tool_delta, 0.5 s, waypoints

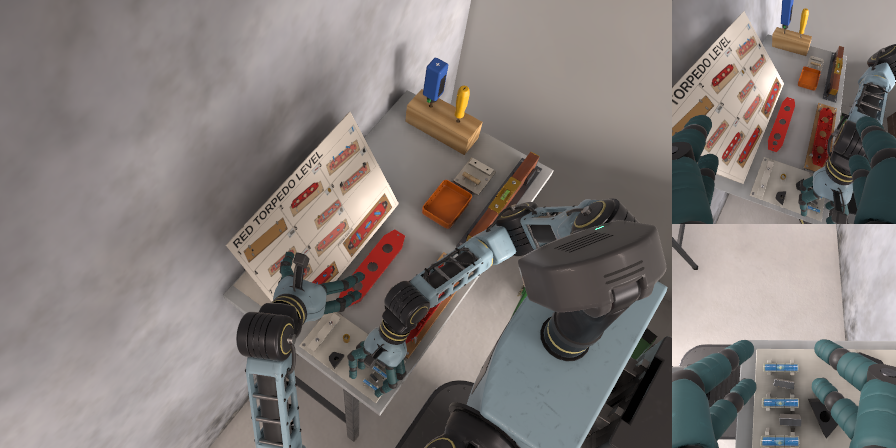R 32 1344 362, -32 85 -42, -80 0 59, 48, tips 19 -32 131, 19 32 131, -19 32 131, -19 -32 131. L -57 1024 455, 33 63 70, 93 -9 -35, 112, tips 19 66 131, 19 -66 131, -19 -66 131, -19 66 131. Base. Camera 2204, -3 88 48, 100 3 0

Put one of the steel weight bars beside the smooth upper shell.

R489500518499500501483t500508499i500490499m500490499r500510499 L500500500500500500500 B500500500
